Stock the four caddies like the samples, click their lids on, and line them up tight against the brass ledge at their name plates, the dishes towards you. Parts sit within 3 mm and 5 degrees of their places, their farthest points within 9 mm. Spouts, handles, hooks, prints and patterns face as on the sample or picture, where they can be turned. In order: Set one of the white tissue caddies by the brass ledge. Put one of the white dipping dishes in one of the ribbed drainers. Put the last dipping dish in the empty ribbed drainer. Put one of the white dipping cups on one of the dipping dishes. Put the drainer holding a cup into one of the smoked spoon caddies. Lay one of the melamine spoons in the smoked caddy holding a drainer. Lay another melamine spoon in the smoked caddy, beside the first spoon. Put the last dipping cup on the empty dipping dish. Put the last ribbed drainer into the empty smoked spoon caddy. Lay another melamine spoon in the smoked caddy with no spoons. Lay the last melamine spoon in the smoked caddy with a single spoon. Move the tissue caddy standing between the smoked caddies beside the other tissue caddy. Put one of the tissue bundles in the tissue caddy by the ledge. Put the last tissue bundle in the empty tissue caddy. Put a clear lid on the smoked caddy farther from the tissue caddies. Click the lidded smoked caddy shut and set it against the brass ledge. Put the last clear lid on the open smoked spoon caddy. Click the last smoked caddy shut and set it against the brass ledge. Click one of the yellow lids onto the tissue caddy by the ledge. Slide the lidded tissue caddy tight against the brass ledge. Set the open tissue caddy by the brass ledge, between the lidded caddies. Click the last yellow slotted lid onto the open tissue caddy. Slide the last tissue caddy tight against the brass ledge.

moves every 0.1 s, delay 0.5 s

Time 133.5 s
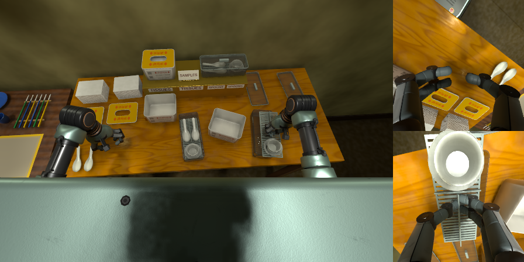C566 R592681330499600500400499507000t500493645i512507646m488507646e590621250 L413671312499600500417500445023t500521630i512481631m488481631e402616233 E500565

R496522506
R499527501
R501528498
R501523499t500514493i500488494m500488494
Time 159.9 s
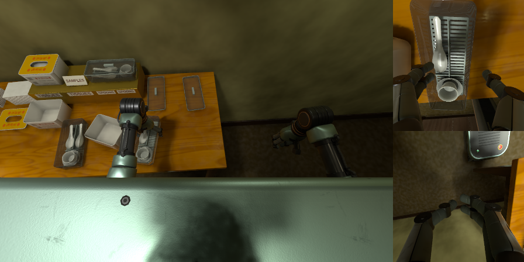C566 R593672312500600499400500508005t500489645i512511647m488511647e603616234 L446687331500600500600500491092t500555645i512446646m488446647e446626252 E500565

L499512499
L499508499
hold
L500501499500499500500
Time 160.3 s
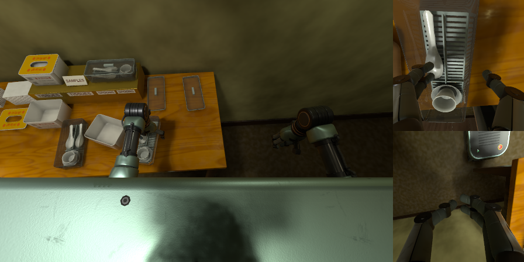C566 R593672312500600499400500508005t500489645i512511647m488511647e603616234 L447696331500600500600500491092t500555645i512446646m488446647e446626252 E500565

L500499502500494500500
L499499505500489500500
L499500506500487500500
L498500505500486499500
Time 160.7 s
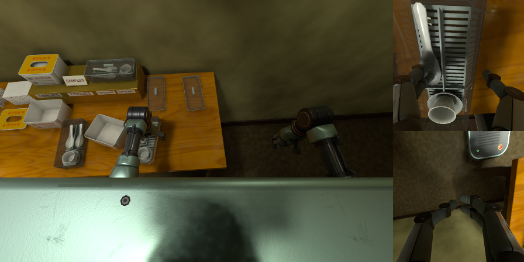C566 R593672312500600499400500508005t500489645i512511647m488511647e603616234 L447701331500600500600500491092t500555645i512446646m488446646e446626253 E500565

L498499505500486499500m500501500
L498499505500486500500
L498499505500486500500
L498499505501487500500
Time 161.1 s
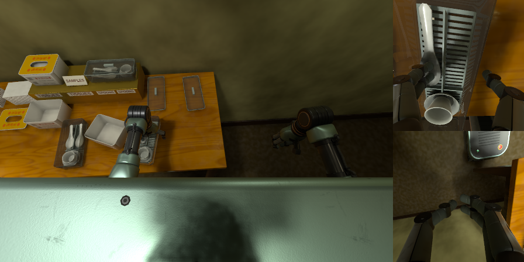C566 R593672312500600499400500508005t500489645i512511647m488511647e603616234 L447701333500600500600500502092t500555645i512446646m488445646e446626255 E500565

L498499503501492500500
hold
L499494499
L500490499
